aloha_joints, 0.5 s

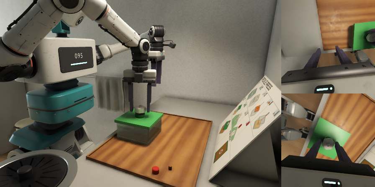R joints 133 -8 -128 89 -37 59 142, 400 57 126, 0 0 -100, 97 24 0, 60. L joints 118 62 -101 112 -73 98 -132, 399 292 194, 0 0 -100, -4 -100 0, 64. Torso joints 306. Base. Camera 672 -619 390, -36 90 -26, 93 37 0
[2.062, 1.086, -1.760, 1.957, -1.267, 1.716, -2.312, 0.50, 2.314, -0.148, -2.238, 1.552, -0.645, 1.022, 2.473, 0.47, 0.306, 0.000, 0.000, 0.000]

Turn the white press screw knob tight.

[2.062, 1.086, -1.760, 1.957, -1.267, 1.716, -2.312, 0.50, 2.257, -0.106, -2.166, 1.548, -0.752, 1.077, 2.125, 0.47, 0.306, 0.000, 0.000, 0.000]
